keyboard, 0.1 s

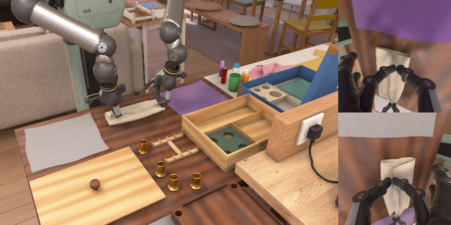R -210 654 995, 0 94 35, -49 -30 82, 0, tips 0 -15 144, 23 80 144, 0 1 146, -23 81 144. L -39 652 1092, -31 94 17, 48 30 -82, 0, tips 0 13 144, 23 -81 143, 0 -4 147, -23 -80 144. Base. Camera 1505, 0 55 84, 100 0 0

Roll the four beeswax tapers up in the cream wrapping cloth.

-
